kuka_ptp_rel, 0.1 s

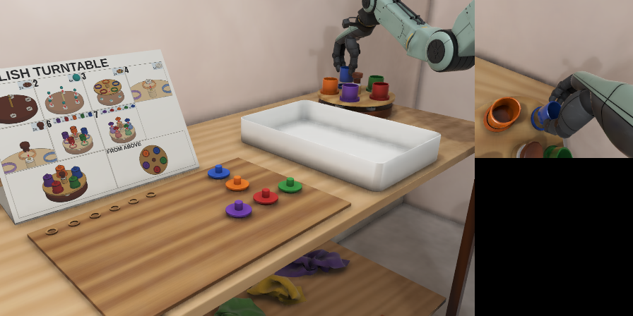R joints 25 37 76 -3 -74 -1, 745 -307 928, 0 -7 -100, 91 -42 3, 42, tips 20 26 148, 31 86 149, 8 89 150, -13 52 68. Torso joints 645. Base. Camera -123 1044 1245, 67 -64 -38, -69 -72 -1

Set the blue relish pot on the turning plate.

PTP_REL {A1 0.00, A2 -0.24, A3 -0.39, A4 -0.01, A5 0.63, A6 0.04}
GRIP(27.3)
